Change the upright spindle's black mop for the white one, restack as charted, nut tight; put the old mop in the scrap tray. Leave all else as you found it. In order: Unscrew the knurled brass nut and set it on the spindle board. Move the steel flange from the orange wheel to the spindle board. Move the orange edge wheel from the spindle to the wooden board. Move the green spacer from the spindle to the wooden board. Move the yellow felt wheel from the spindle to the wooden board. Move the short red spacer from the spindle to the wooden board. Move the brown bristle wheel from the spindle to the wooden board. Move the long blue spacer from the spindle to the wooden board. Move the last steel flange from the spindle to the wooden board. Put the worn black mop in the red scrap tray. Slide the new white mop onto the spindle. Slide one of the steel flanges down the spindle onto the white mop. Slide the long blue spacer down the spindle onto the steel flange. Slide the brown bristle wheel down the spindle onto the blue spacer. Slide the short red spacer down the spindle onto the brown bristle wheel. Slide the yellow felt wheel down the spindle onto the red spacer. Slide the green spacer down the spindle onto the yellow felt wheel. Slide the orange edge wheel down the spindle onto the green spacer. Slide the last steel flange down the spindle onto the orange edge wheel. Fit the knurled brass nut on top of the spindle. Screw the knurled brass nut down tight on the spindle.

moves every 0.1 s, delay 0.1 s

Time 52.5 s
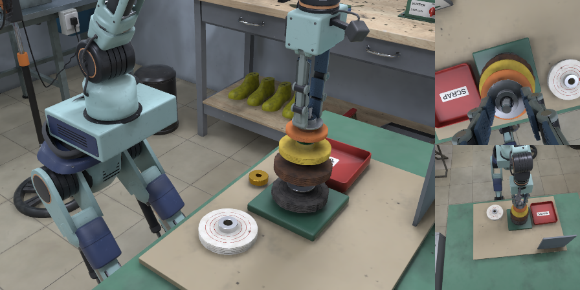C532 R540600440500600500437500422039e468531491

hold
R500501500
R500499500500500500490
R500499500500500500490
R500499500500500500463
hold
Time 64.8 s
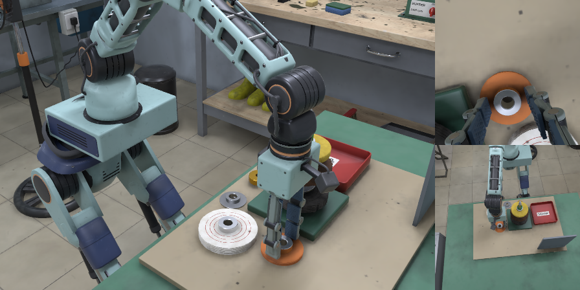C532 R528646409500600500437500422050e473546471

R498485503500501500493
R492476509
R485471517500500500500
R477470527
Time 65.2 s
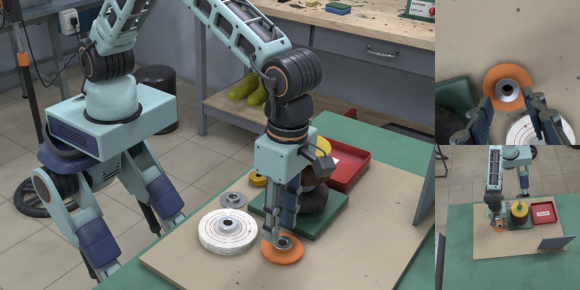C532 R526638411500600500437500423043e471543474

R472472534
R470471537
R476470537
R488466538
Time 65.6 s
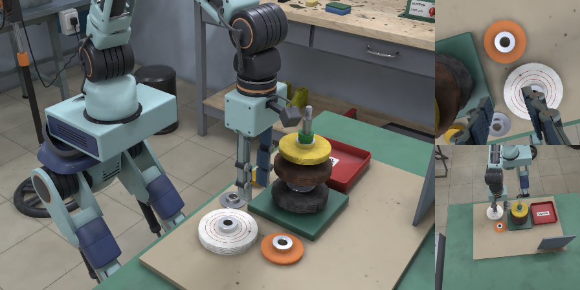C532 R514626426501600499437500422043e460529487

R503465537
R519465533
R531468528
R535472522
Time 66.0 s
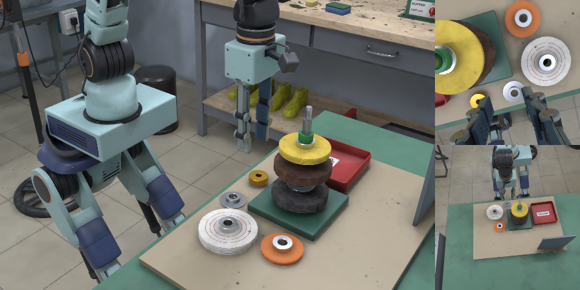C532 R517610441501600499437500423043e454522500

R532478517
R522485512
R512491507
R505496502
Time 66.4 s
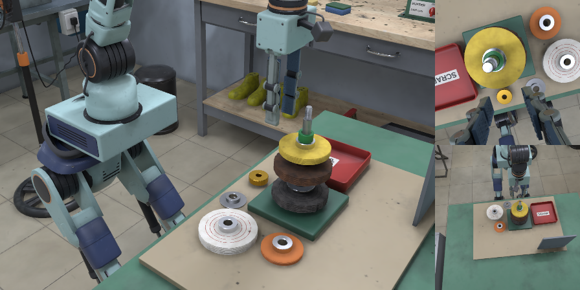C532 R529602448500600500437500423043e458524500

hold
hold
hold
R504502497
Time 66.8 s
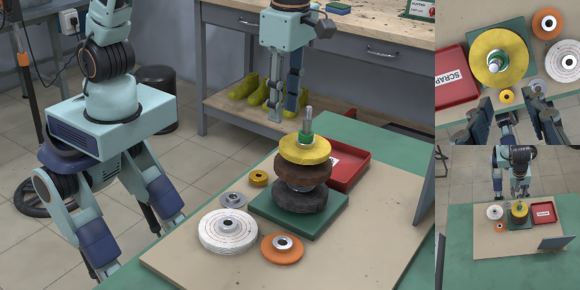C532 R530601448500600500437500423043e459524500

R509504493
R516507487
R520509483
R518511485
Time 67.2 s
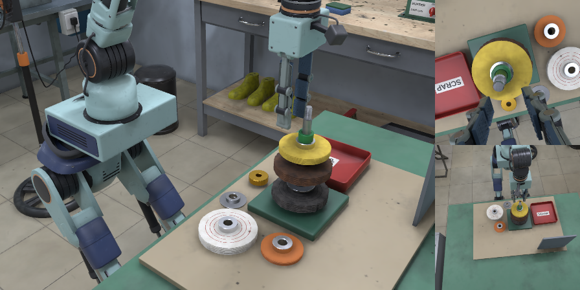C532 R535603444500600500437500423043e463526497

R513511490
R508510495
R504509497
R501505499
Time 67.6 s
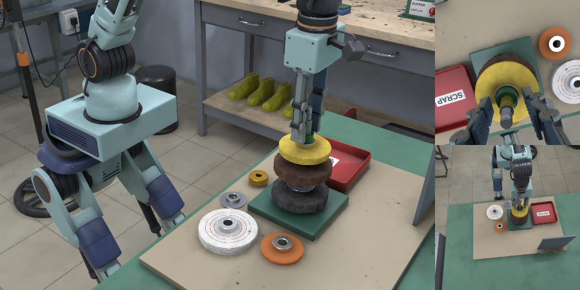C532 R540608440500600500437500423043e469531491

hold
R500500500
hold
R500500500500500500460
R500500500500500500460
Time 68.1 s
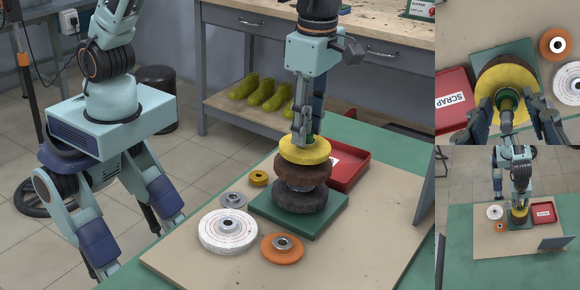C532 R540609440500600500437500423043e469531491

R500500500500500500460
R500500500500500500466
hold
hold
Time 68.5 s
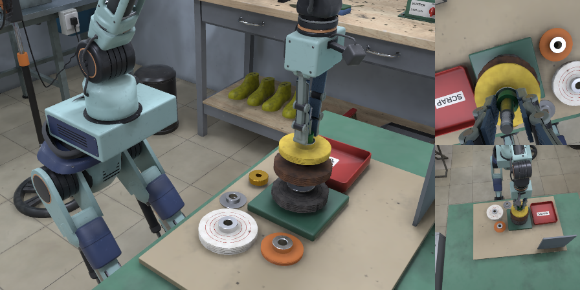C532 R540609440500600500437500423027e469531491

hold
hold
R500494500
R500485500
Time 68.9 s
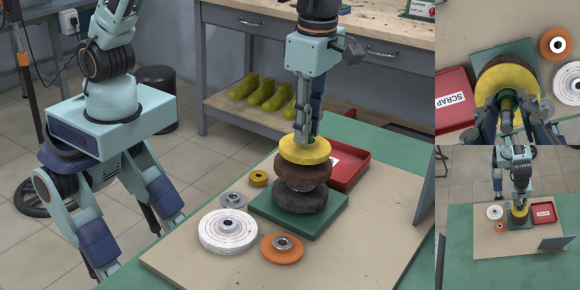C532 R540609440500600500437500423027e469531491

R499472500
R499462500
R499458501
R498462503
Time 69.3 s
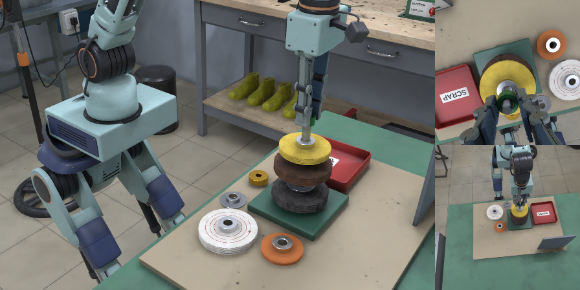C532 R540598440500600500437500423027e469530492

R497477511
R495493520
R492511529
R490524535
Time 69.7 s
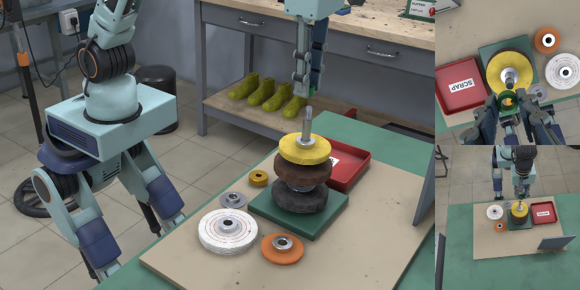C532 R538587444500600500437500423027e467529495

R489531539
R488533539
R489536537
R490540535
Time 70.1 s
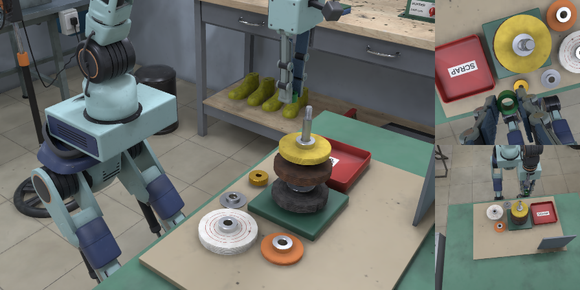C532 R534600460500600499437500423027e458522505

R492544530
R493546524
R494549518
R496551513
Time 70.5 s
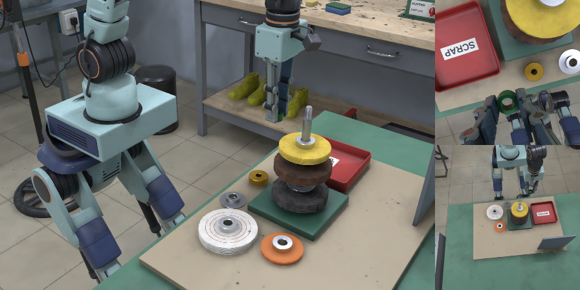C532 R530619474500600500437500423027e455520510

R498550507
R499547503
R500536501
R500525500
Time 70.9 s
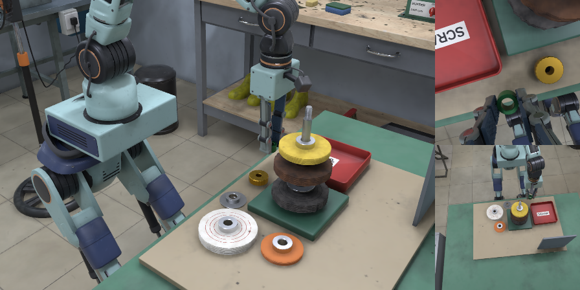C532 R529640477500600500437500422027e461523506

R500515500
R500509500
R500504500
hold
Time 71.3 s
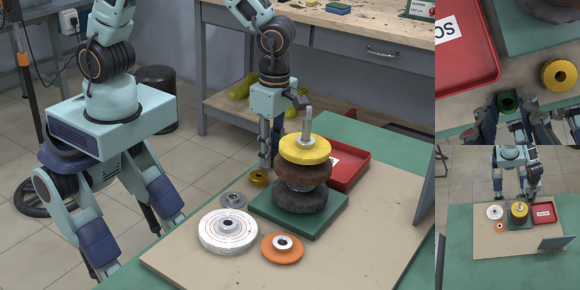C532 R529648477500600500437500422027e464524504

hold
R500500500
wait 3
R500500500500500500516
hold
hold
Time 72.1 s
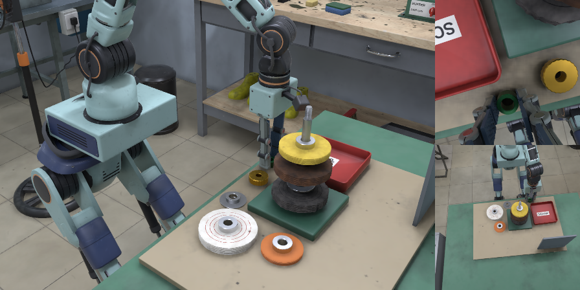C532 R529648477500600500437500422032e464524504

hold
R500498500
R500494500
R500487498500500500507
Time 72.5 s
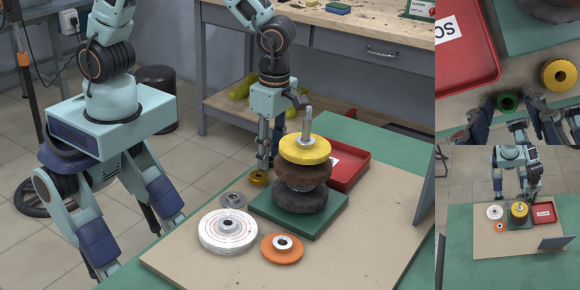C532 R529648478500600500437500422043e464524504

R500476494
R499467488
R499462480
R500462473
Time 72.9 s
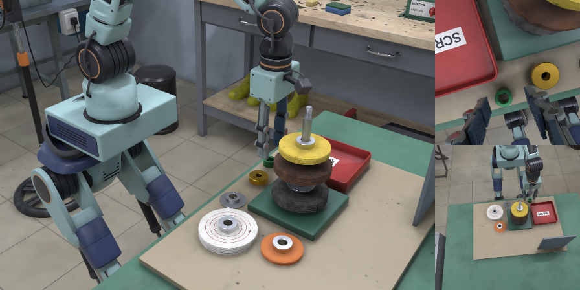C532 R528636474500600500437500422050e460522506

R501461470
R501461469
R501462469
R501464469
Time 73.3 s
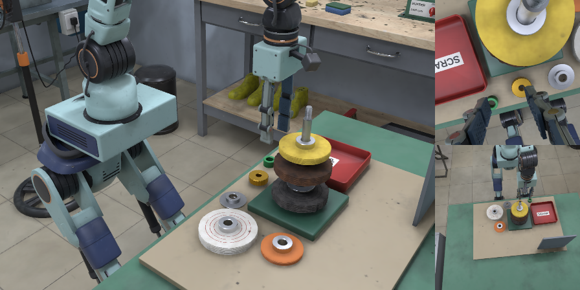C532 R529619461500600500437500422050e457522505

R502468471
R502475476
R502483484
R501491491
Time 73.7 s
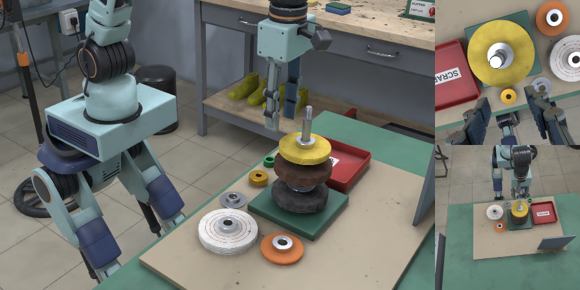C532 R529606449500600500437500423050e459523501

R501496496
hold
hold
R504502497
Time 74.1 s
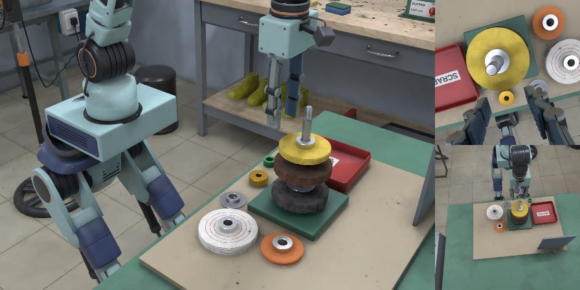C532 R530604448500600500437500423050e460524500

R509504493
R516507487
R521509484
R519511485
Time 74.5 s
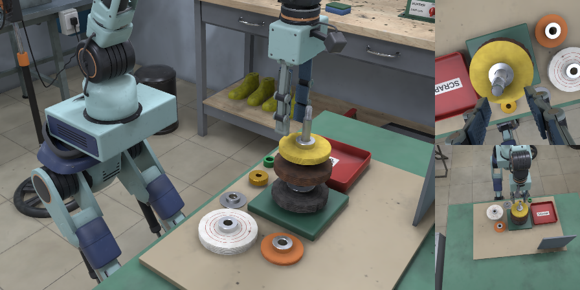C532 R535606444500600500437500423050e463526497

R513511489
R507510494
R503509498
hold
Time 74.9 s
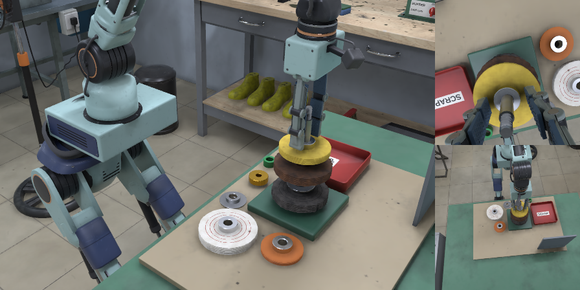C532 R540611440500600500437500423050e469531492

R500502500
hold
hold
R500500500500500500460
R500500500500500500460
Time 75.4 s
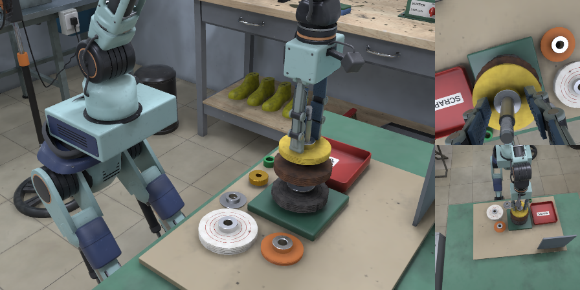C532 R540612440500600500437500423050e470531492

R500500500500500500460
R500500500500500500461
hold
hold
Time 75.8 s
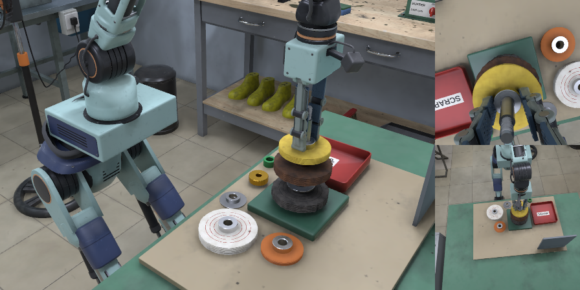C532 R540612440500600500437500423035e470531492

hold
hold
R500494500
R500486500
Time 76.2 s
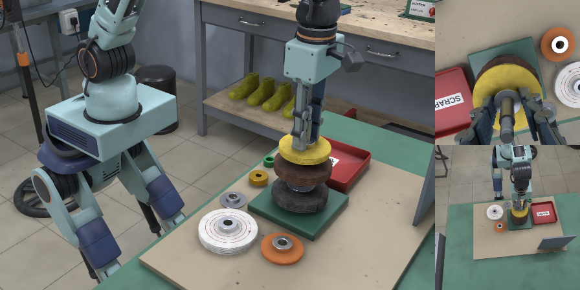C532 R540612440500600500437500423035e470531492

R500473500
R499463500
R499456500
R499453499
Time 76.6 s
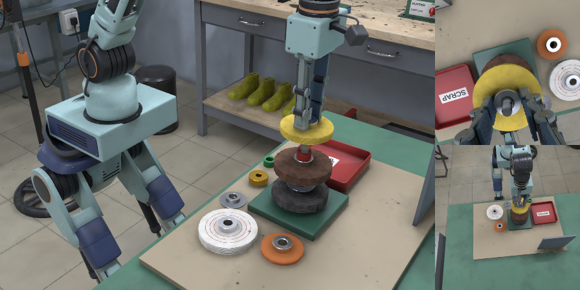C532 R540599440500600500437500423035e469530492

R496459498
R491469496
R482486490
R472501484
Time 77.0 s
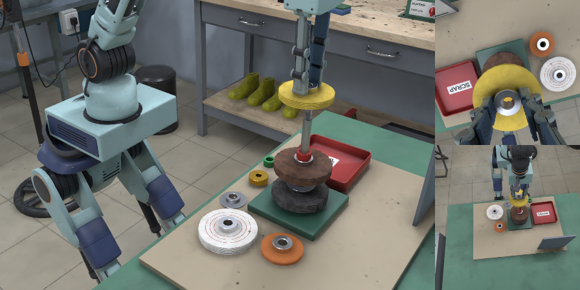C532 R537583438500600500437500423035e469531492

R464512480
R459518478
R457520477
R458520477
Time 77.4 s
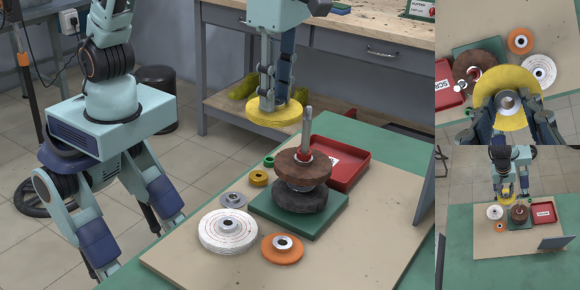C532 R521589429500600500437500423035e461527492

R458520477
R458520477
R458521477
R459522477
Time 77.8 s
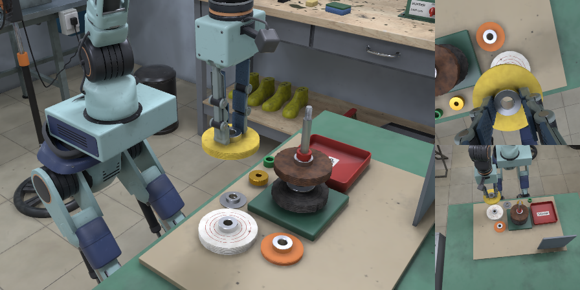C532 R502598419500600500437501423035e454525492

R461526479
R464530481
R469536483
R475541486
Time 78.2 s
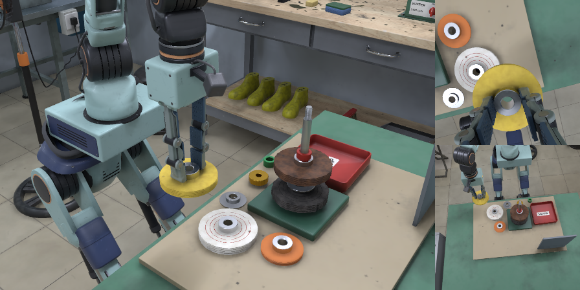C532 R486610411501600501437501422035e449525490

R480546489
R486548493
R493548496
R498545498
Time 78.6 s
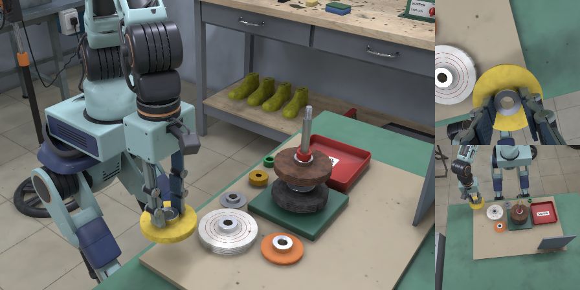C532 R478630407500600501437501422035e449528484

R499534500
R500522500
R500513500
R500509500
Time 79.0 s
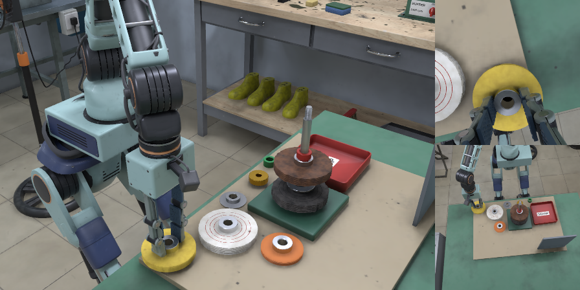C532 R477644406500600500437500422035e451531478

hold
R500502500
hold
hold
R500500500
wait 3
R500500500500500500515
hold
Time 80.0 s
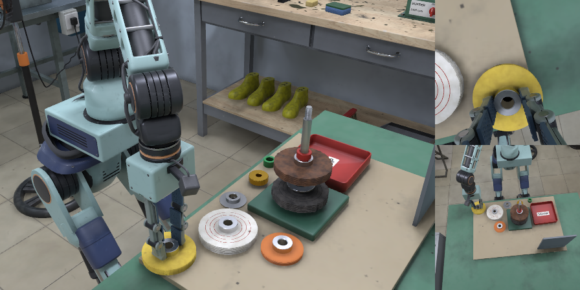C532 R477645406500600500437500422035e451531478

hold
hold
R500498500
R500494500
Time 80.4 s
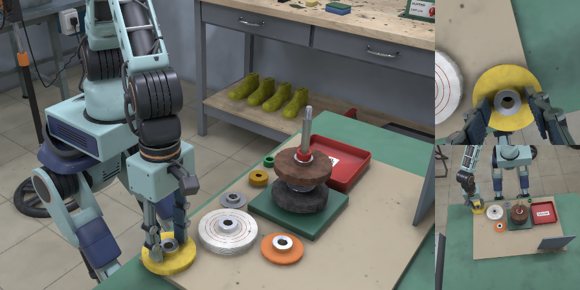C532 R477645406500600500437500422050e451531478

R502488502500500500493
R507480506
R516475512
R527476521
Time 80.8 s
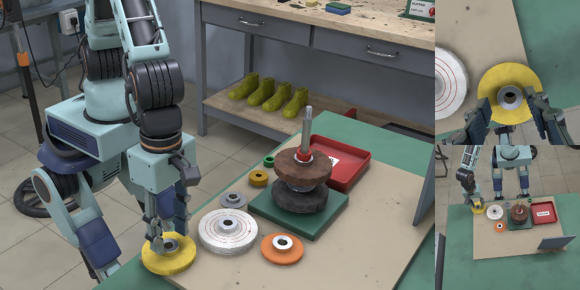C532 R479640407500600500437500423044e451530480

R533481527
R536482530
R537480530
R538480530
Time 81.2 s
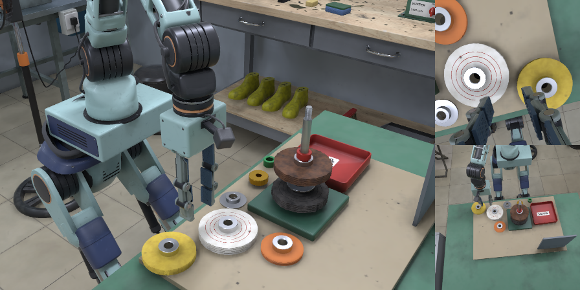C532 R492631418500600500437500422043e453526489

R538481530
R537481530
R537481530
R537481530
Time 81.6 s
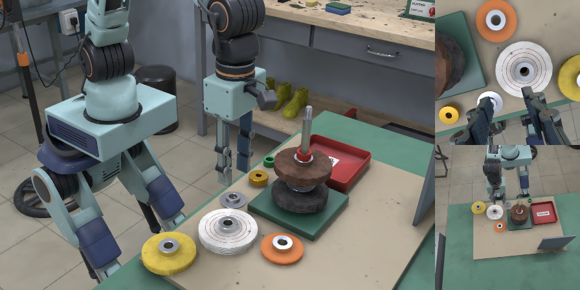C532 R509622431500600500437500423043e455524495

R536481528
R532483526
R527486522
R519490515
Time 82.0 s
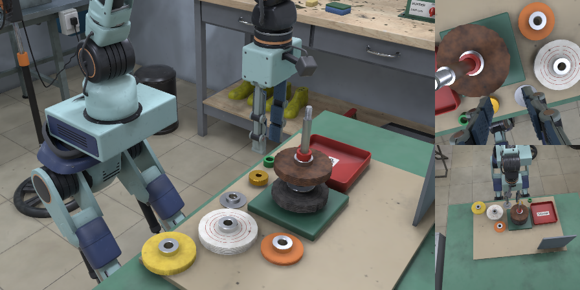C532 R524614443500600500437500423043e459524499

R511495509
R504499504
hold
hold
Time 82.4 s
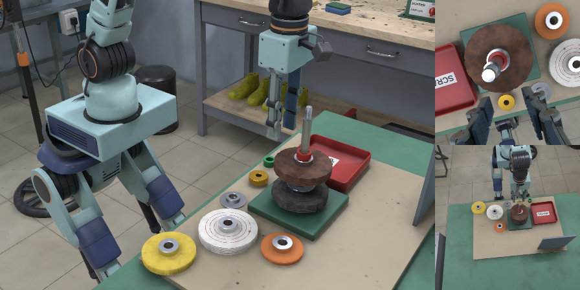C532 R530611448500600500437500423043e460524500

R504501496
R509503492
R516507487
R521509484
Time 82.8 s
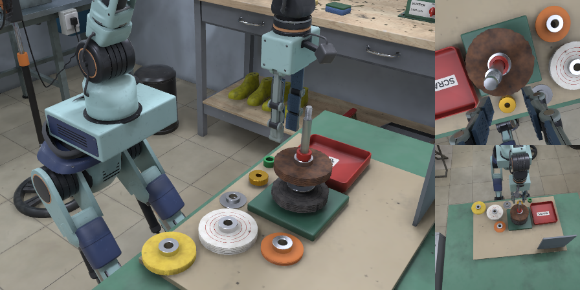C532 R531611446500600500437500423043e462525498

R519511485
R513511489
R507510494
R503508498
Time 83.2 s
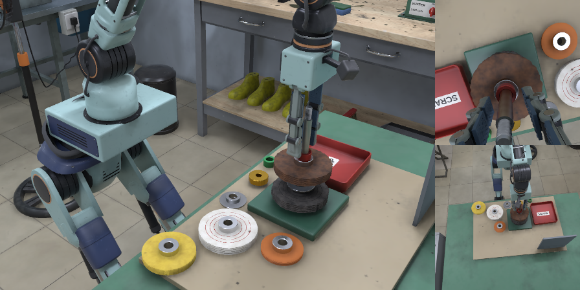C532 R539616440500600500437500423043e470531492

R501505500
R500502500
hold
hold
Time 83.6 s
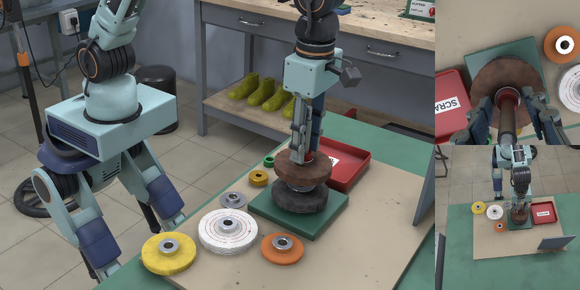C532 R540618440500600500437500422043e471532491

R500500500500500500460
R500500500500500500460
R500500500500500500460
hold
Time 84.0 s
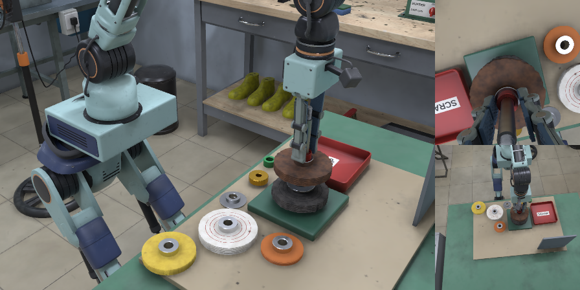C532 R540618440500600500437500422027e471532491

hold
hold
hold
hold
R500493500
